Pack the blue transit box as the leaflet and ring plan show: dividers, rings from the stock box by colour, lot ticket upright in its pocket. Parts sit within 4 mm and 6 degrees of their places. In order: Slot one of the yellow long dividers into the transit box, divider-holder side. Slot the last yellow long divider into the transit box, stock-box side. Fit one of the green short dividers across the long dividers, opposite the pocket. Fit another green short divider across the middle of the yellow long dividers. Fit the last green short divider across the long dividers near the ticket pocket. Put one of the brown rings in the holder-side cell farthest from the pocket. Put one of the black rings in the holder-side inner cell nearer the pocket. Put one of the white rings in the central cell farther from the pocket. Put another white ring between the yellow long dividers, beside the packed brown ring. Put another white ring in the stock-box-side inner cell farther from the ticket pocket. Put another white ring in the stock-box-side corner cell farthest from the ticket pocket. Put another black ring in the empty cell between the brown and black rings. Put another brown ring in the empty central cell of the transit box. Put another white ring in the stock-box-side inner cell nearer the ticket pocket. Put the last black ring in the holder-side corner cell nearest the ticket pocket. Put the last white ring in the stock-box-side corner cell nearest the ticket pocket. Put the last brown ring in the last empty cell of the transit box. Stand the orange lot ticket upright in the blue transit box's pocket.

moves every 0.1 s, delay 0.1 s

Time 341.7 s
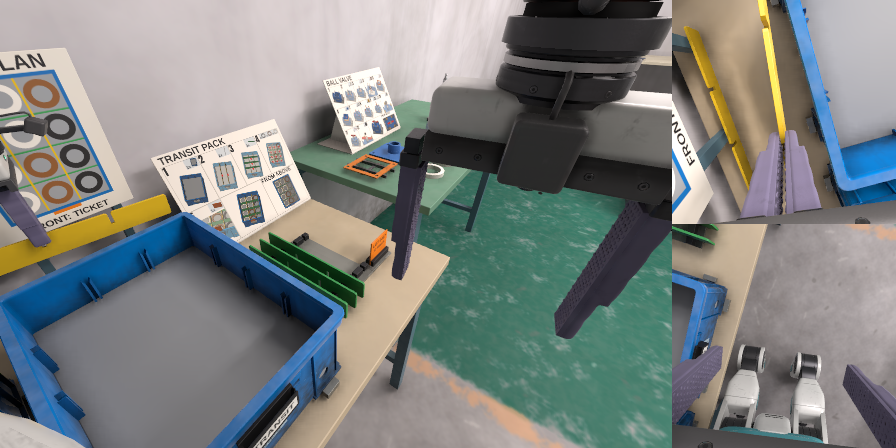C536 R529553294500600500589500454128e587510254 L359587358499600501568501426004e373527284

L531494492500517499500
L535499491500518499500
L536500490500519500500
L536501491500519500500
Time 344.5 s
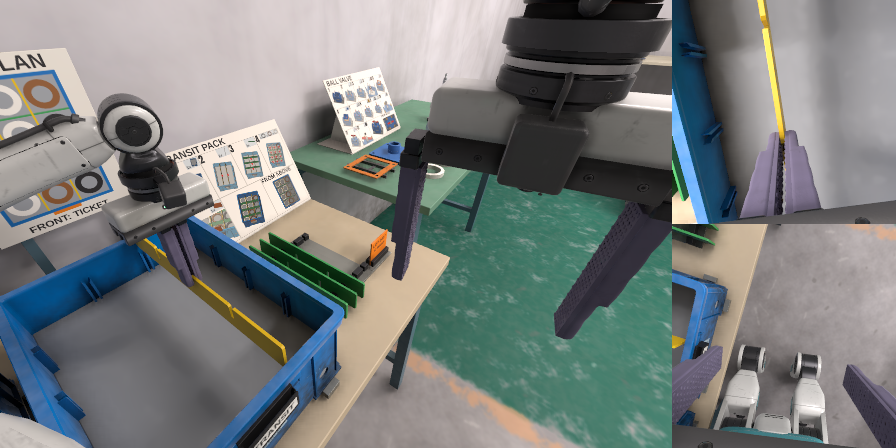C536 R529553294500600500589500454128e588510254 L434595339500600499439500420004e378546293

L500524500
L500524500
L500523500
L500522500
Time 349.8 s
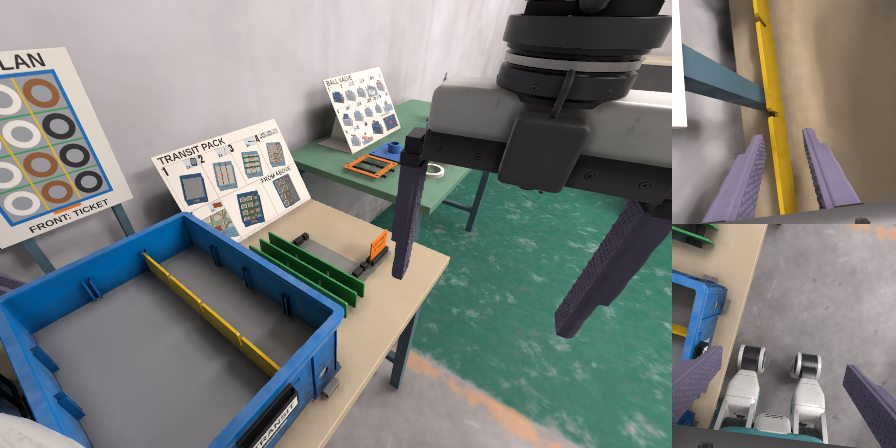C536 R529553294500600500589500454128e587509254 L325629359504591542577524441040e371540282

L500506504500500501500
L500501502
hold
hold
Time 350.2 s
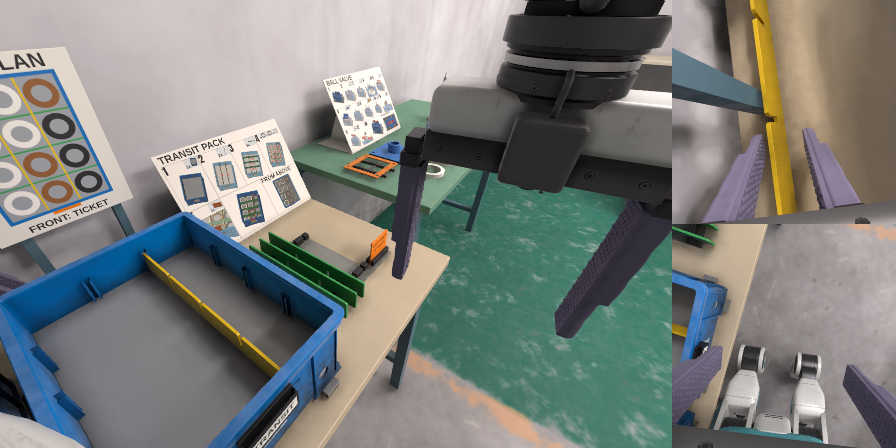C536 R529553294500600500589500454128e587509254 L326633361503590542577525441040e373542285

L500500500500500500460
L500500500
hold
hold
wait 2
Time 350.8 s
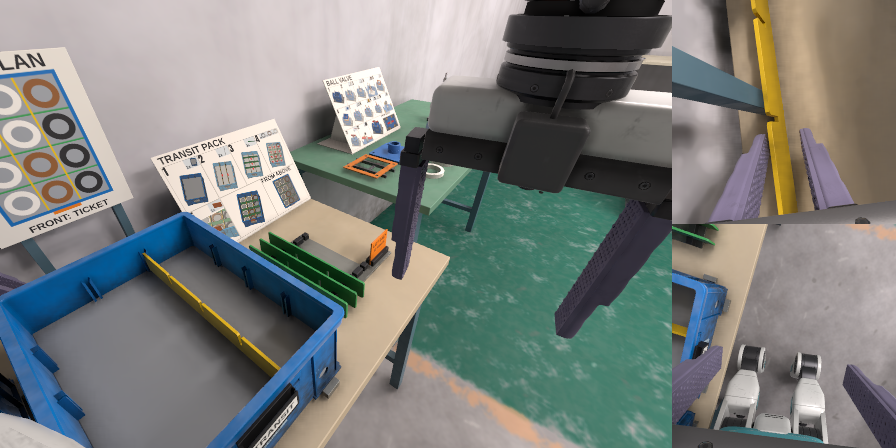C536 R529553294500600500589500454128e587509254 L325633361503590542577525441023e373542285

hold
hold
L501499498
L506493493
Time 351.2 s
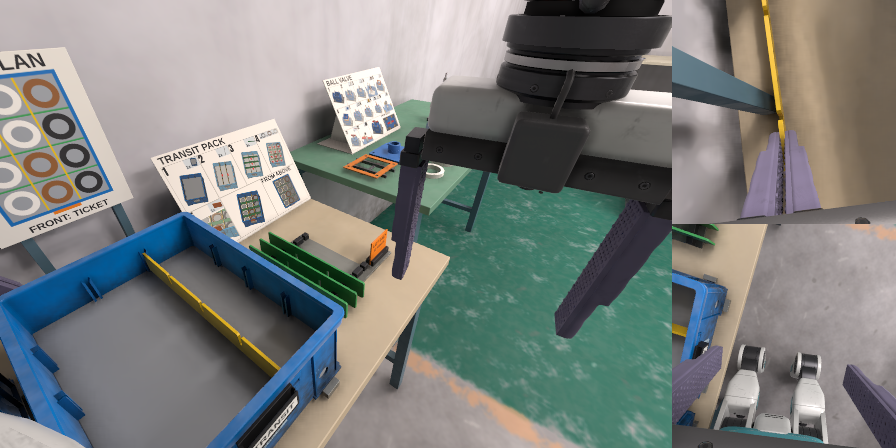C536 R529553294500600500589500454128e587509254 L326633361503590542577525441004e373542285

L511484489
L515475486
L517470483
L518462484500502499500
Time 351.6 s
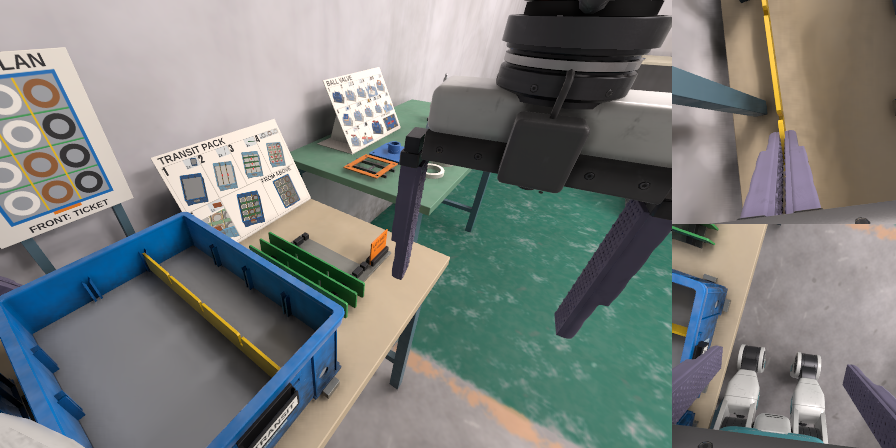C536 R529553294500600500589500454128e587509254 L331625356503590543577525441004e368536273

L517455487500504499500
L515450490499506498500
L514448492499507498500
L517450492499509498500
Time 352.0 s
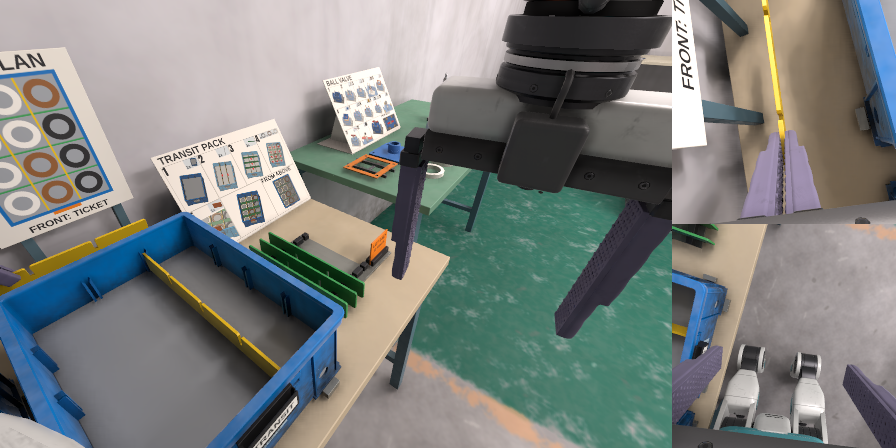C536 R529553294500600500589500454128e587509254 L338605351506591542573525436004e366525259

L522453491498512498500
L527463489497516498500
L531474487497518497500
L534486487498519497500
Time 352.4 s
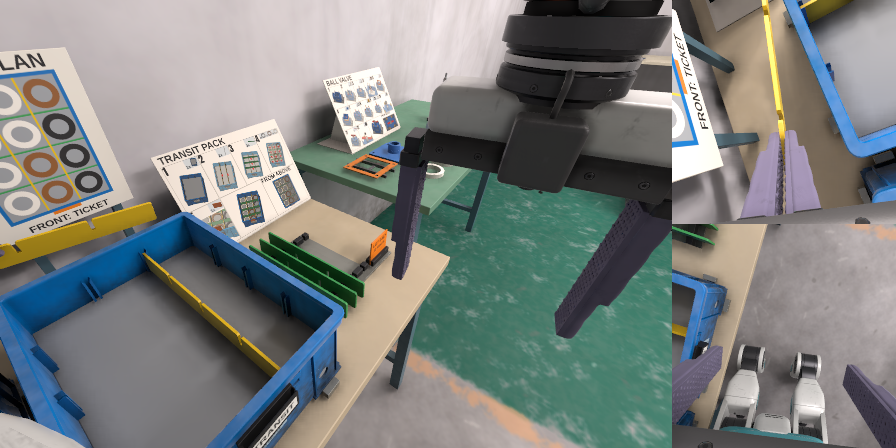C536 R529553294500600500589500454128e587509254 L348586347515592537559521422004e367519254

L534494487498520498500
L534499486497520498500
L533500486496520498500
L533500486496519499500
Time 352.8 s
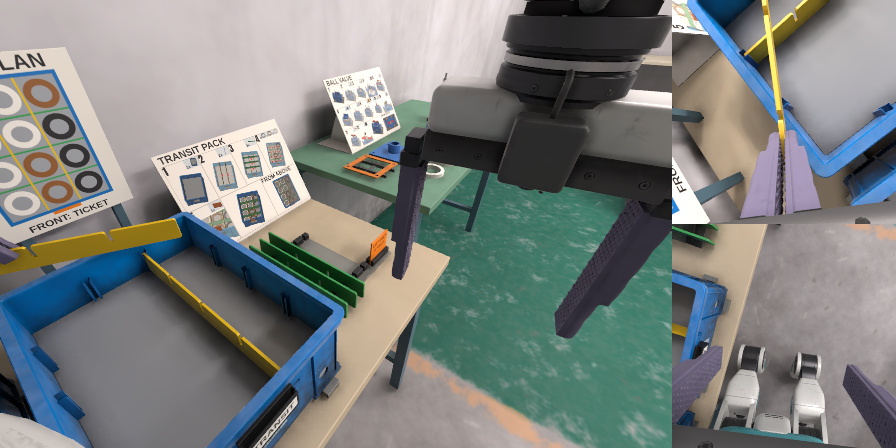C536 R529553294500600500589500454128e587509254 L361584342526592528538517409004e367519251

L534501487497519499500
L534501487497519499500
L534500486497519499500
L533500486496519499500e501498506
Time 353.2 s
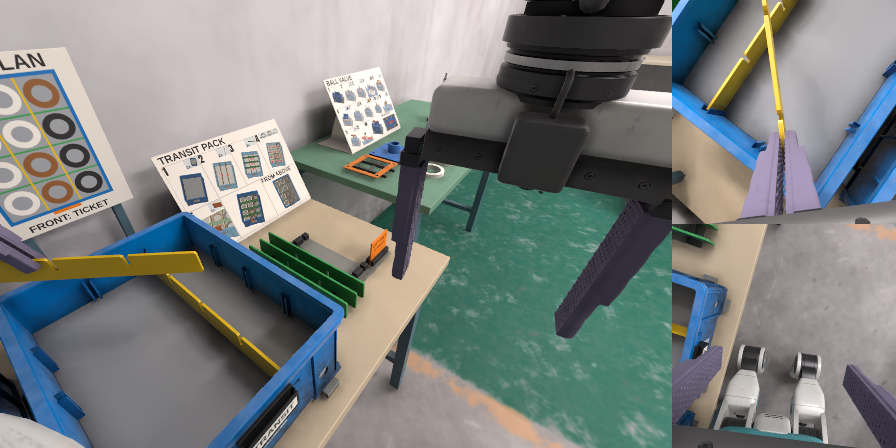C536 R529553294500600500589500454128e587509254 L378584335534593513506512401004e367520252

L533500486496520500500
L533501486497520500500
L533500487497519500500
L533500487497519500500e502497511
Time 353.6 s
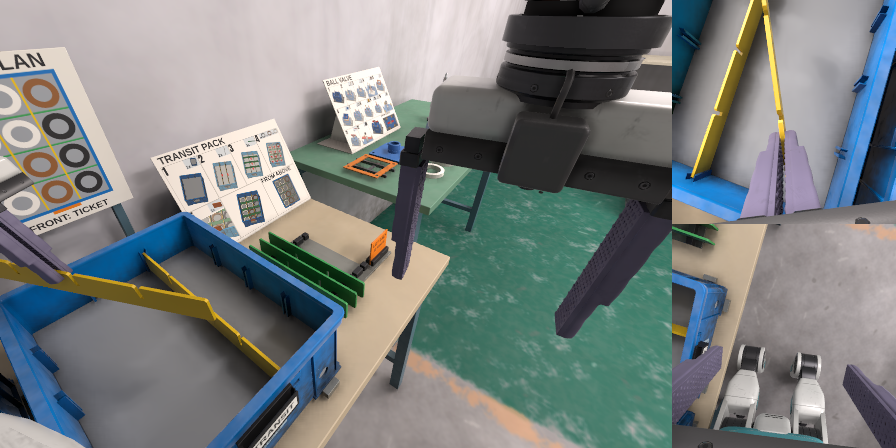C536 R529553294500600500589500454128e587509254 L392584329535594498476507403004e367520255

L533500486497519501500
L534500486497519501500
L532502487497518501500
L524507490497514500500
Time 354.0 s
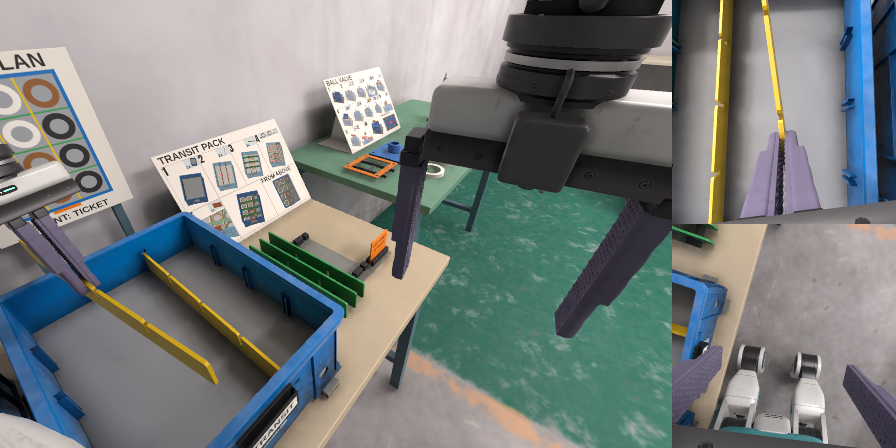C536 R529553294500600500589500454128e587509254 L405584324531594486452503412004e367519260

L516511494498509500500
L508508497
L502503499500501500500
hold
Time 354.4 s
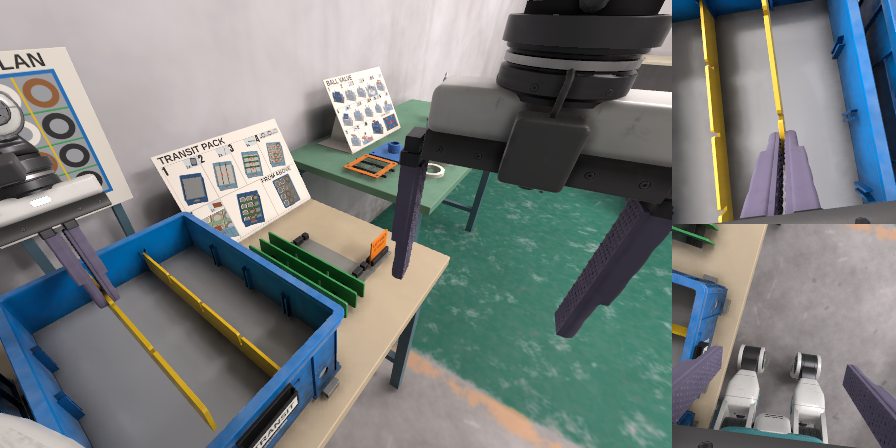C536 R529553294500600500589500454128e587509254 L413588321528594479439500420004e368522265

hold
L500509500500500499500
L500518500
L500523500
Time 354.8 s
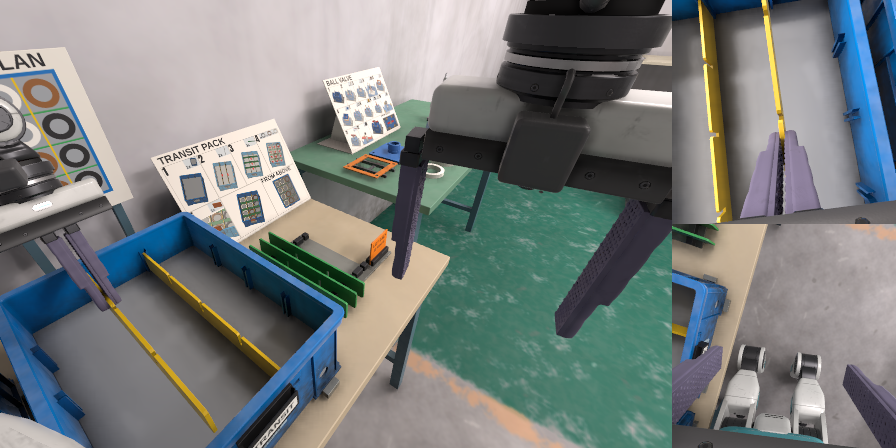C536 R529553294500600500589500454128e587509254 L413590321528593479439500421004e368522265

L500524500
L500525500
L500525500
L500524500
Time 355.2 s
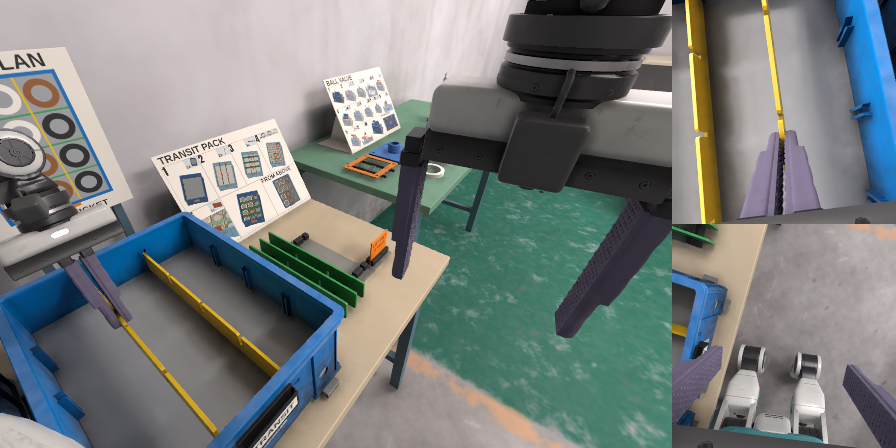C536 R529553294500600500589500454128e587509254 L413600321528593478439500421004e368523266

L500524500
L500522500
L500519500
L500511500
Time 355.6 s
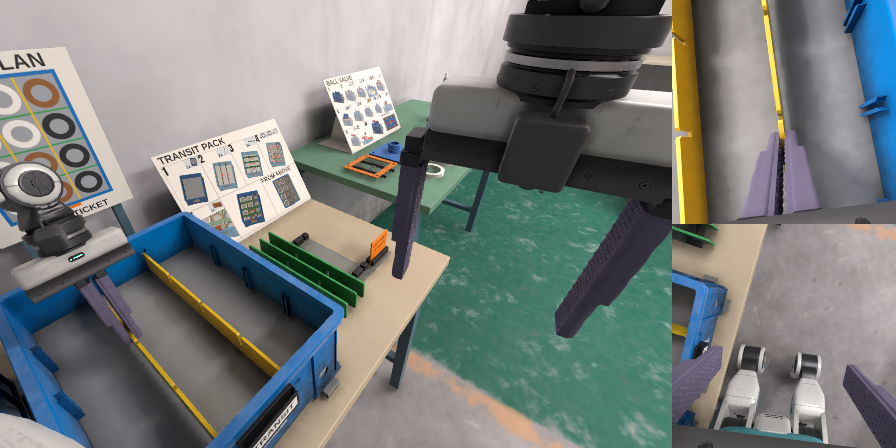C536 R529553294500600500589500454128e587509254 L413611321529593478439500420004e368524269

hold
hold
L499501501
hold
L499500501
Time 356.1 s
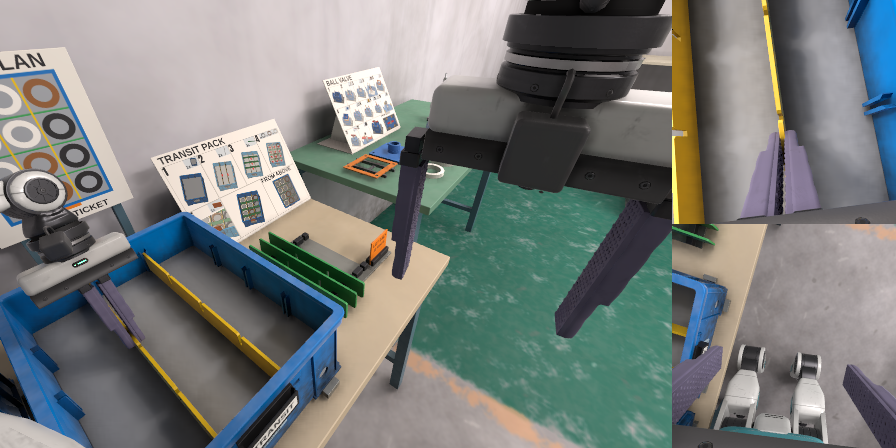C536 R529553294500600500589500454128e587509254 L413613321529593479439500421004e368524270

hold
hold
hold
L500501500500500500520
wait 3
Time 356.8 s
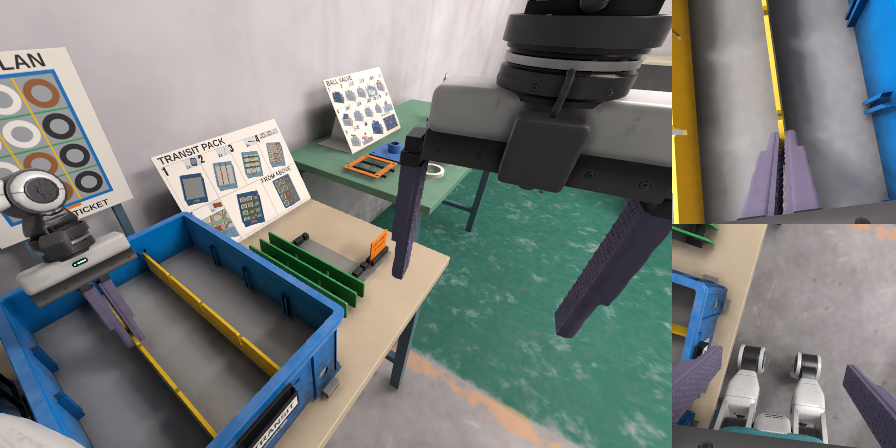C536 R529553294500600500589500454128e587509254 L412613321529593479439500421004e368525270

L500500500
hold
L500493500
L500483501
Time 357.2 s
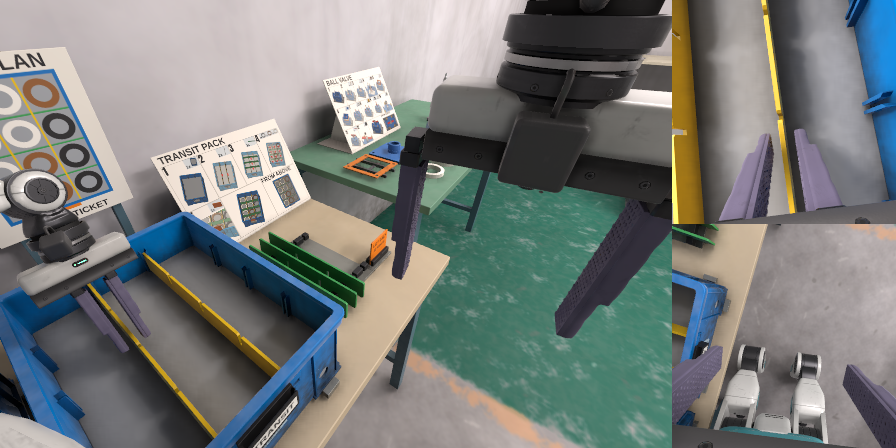C536 R529553294500600500589500454128e587509254 L412613321529593479439500421024e368525270

L505473505
L513466512501500502500
L521466520502500503500
L528471527503500504500
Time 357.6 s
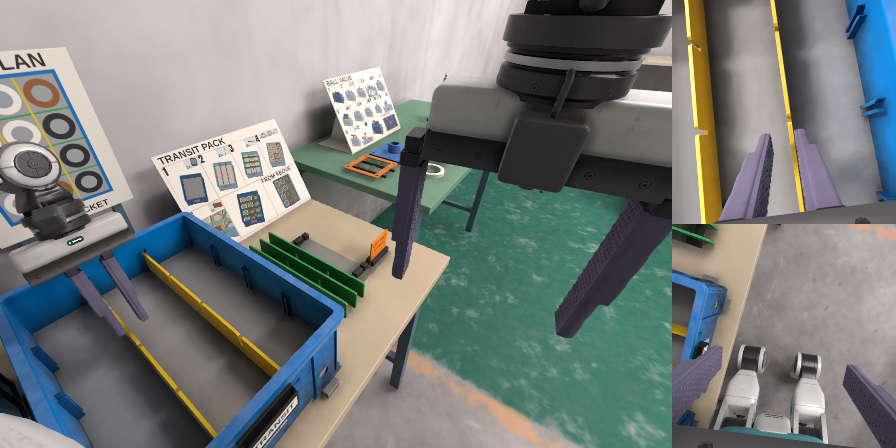C536 R529553294500600500589500454128e587509254 L415602324527594480439500420024e368524270

L532479531503500504500
L535488533503500505500
L536494535504500505500
L537498536505500505500
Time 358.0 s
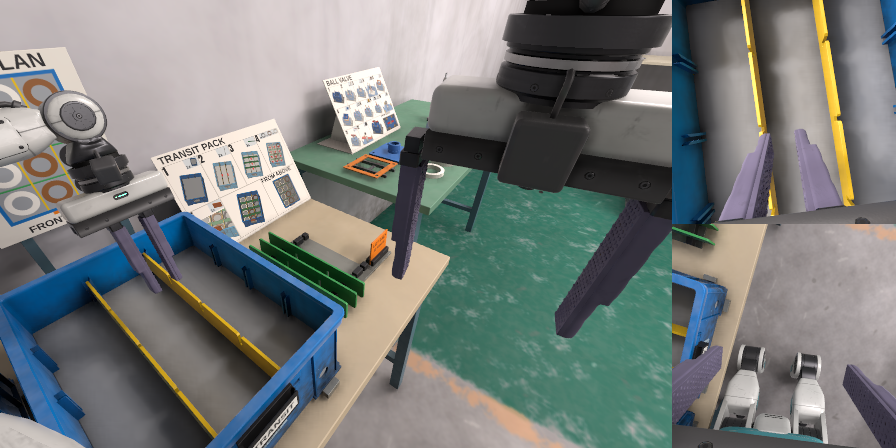C536 R529553294500600500589500454128e587509254 L428593337521596484439500421024e373535285

L537500535505500505500
L537500535504500505500e540522540
L537501536504500505500e543513537
L536502535505500506500e542504532
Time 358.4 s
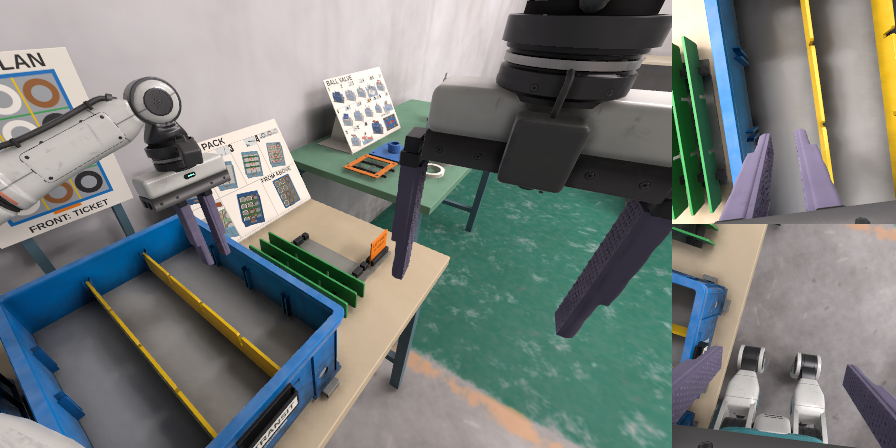C536 R529553294500600500589500454128e587509254 L444592352514598489439500421024e389549305

L535507534505500505500e540500527
L534514534505500505500e539500522
L530524531505500505500e537506517
L526534526504500504500e531510511
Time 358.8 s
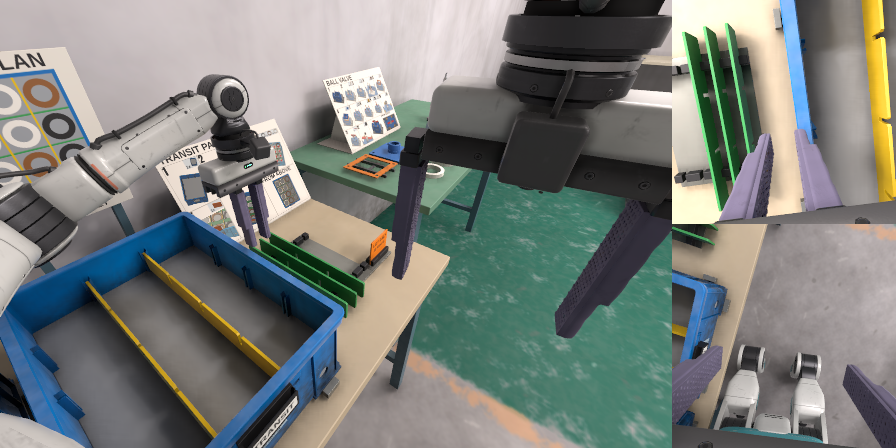C536 R529553294500600500589500454128e587509254 L460595367506600495439499420024e408550318

L519543520503501502500
L514546515503501501500
L509543510502500501500
L505533507502500501500
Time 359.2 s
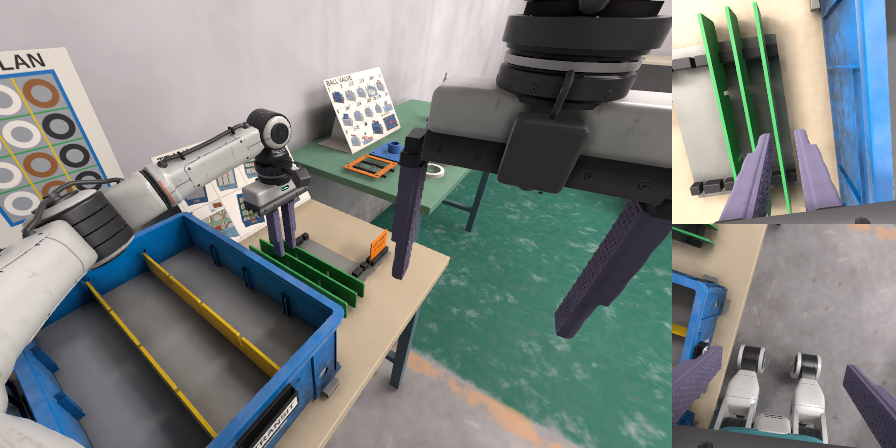C536 R529553294500600500589500454128e587509254 L469611376501600498439499421024e420556321

L502520504
L501508502
hold
L500500500
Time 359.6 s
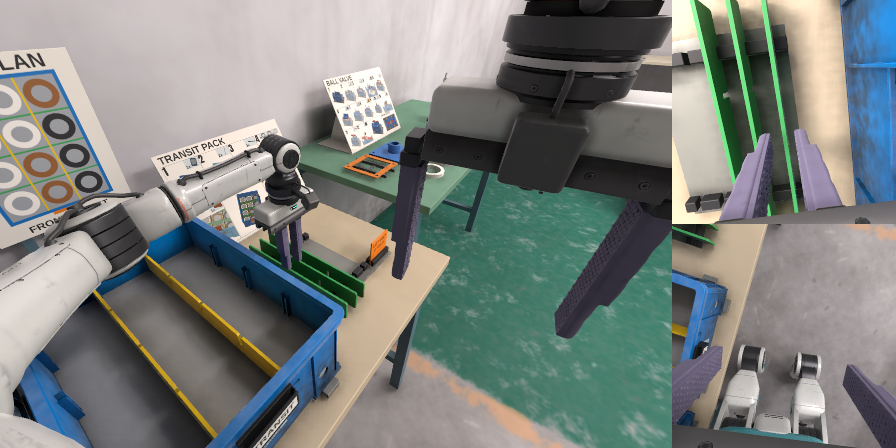C536 R529553294500600500589500454128e587509254 L471621378500600500439500421024e422559321

hold
L499506500
L499517500
L500524500
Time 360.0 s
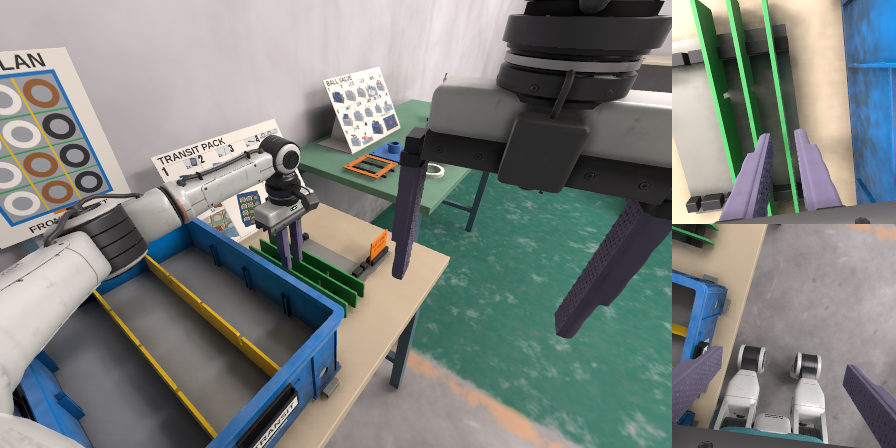C536 R529553294500600500589500454128e587509254 L471621378500600500439500421024e422559321

L500525500
L500518500
L500508499
hold
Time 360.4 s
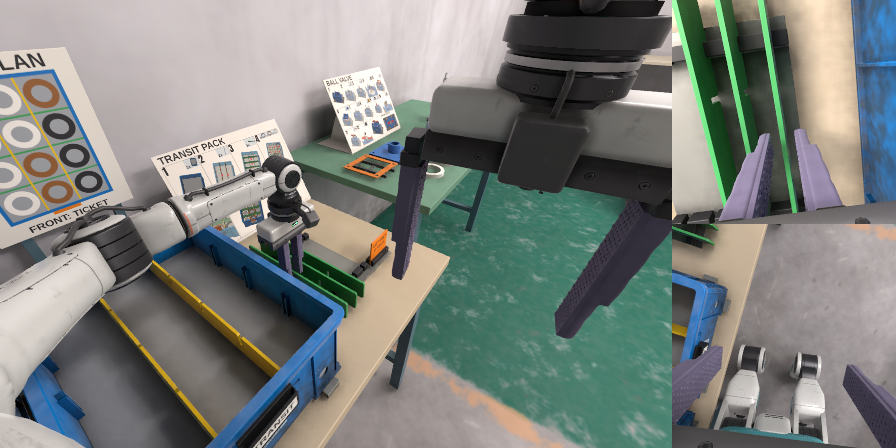C536 R529553294500600500589500454128e587509254 L470632378500600500439500421024e423563320

hold
hold
L500500500500500500476
hold
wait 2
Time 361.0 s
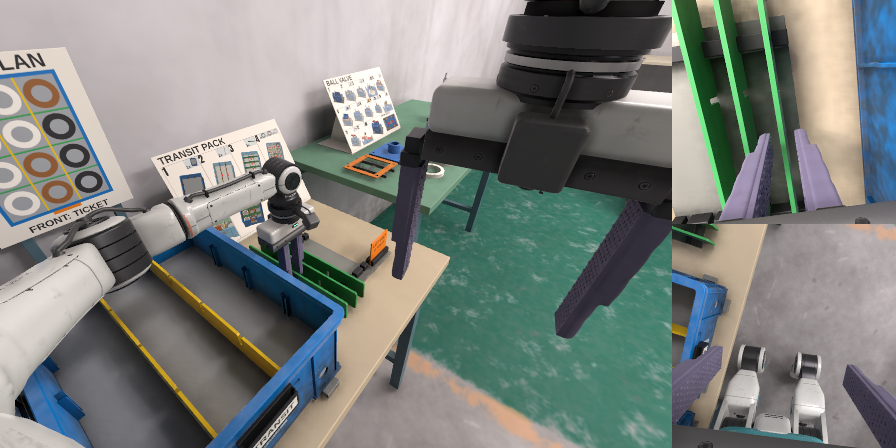C536 R529553294500600500589500454128e587509254 L470632378500600500439500421024e423563320

hold
hold
L500494500
L500482500
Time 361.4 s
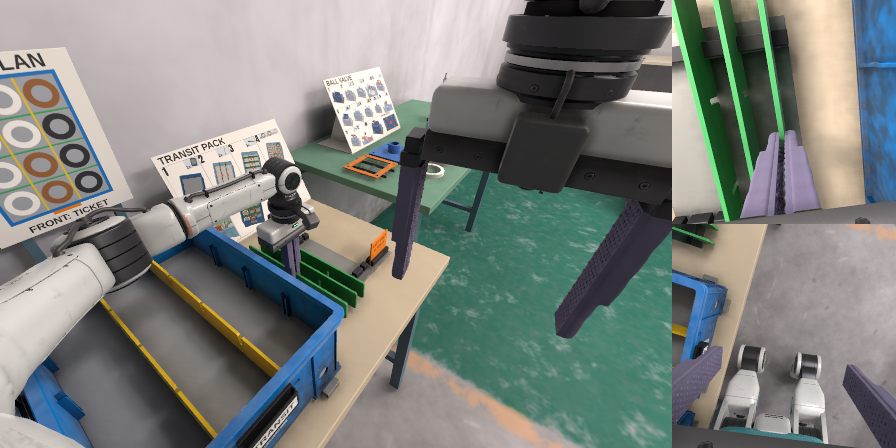C536 R529553294500600500589500454128e587509254 L470632378500600500439500421004e423563320

L498466499500498500500
L494454497500496500500
L491448496500494500500
L491446495499494500500e493478503
